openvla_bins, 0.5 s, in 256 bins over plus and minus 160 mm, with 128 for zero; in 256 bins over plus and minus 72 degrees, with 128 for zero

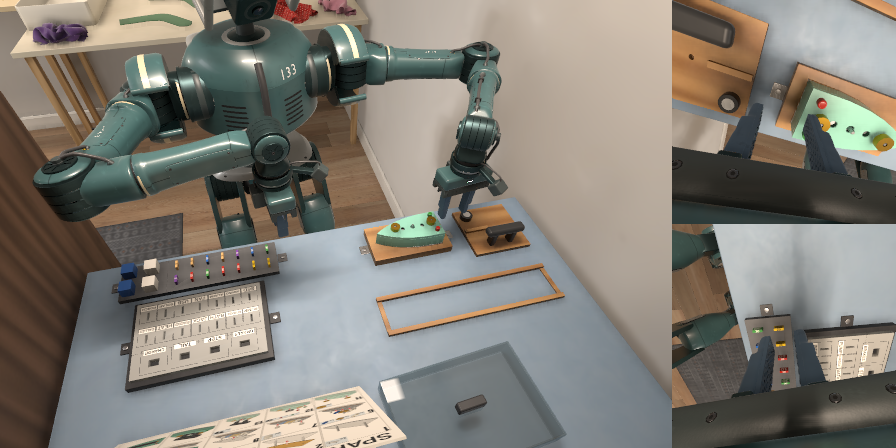R -112 3 793, -1 66 75, 35 70 -62, 23. L 268 -33 901, 0 67 74, -94 25 -22, 44. Base. Camera 743, 0 -67 -74

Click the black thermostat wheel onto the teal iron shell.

128 128 128 128 128 128 53 169 115 166 128 148 151 103 128 128 128
